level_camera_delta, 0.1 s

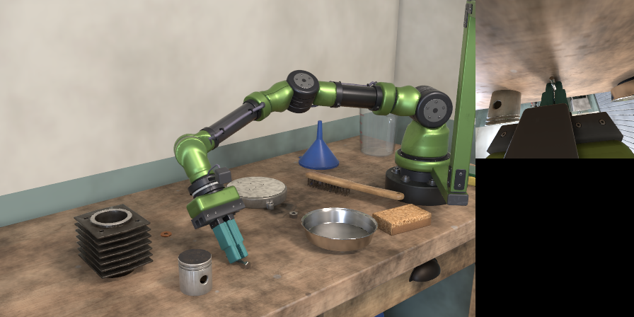R -10 491 937, 40 78 -47, 76 0 65, 7. Camera 509, -1 31 95, 100 2 0

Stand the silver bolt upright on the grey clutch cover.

R500503499500500500494
